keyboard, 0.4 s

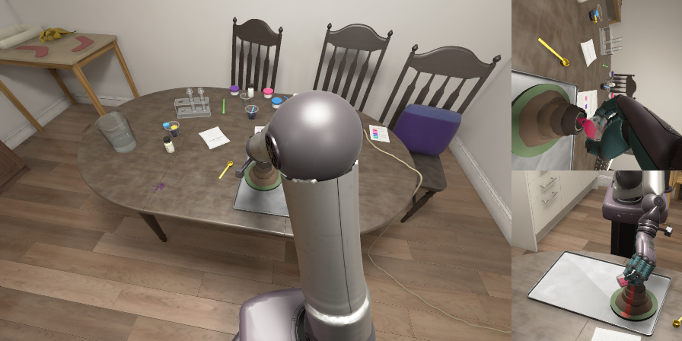R 50 565 598, 54 76 36, -56 0 83, 35, tips 15 21 124, 21 71 126, 3 72 126, -13 65 122, -28 67 109. Camera 694, 0 75 67, 100 0 0

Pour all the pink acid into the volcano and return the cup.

> a3 r2 s2 i7 l10 x15
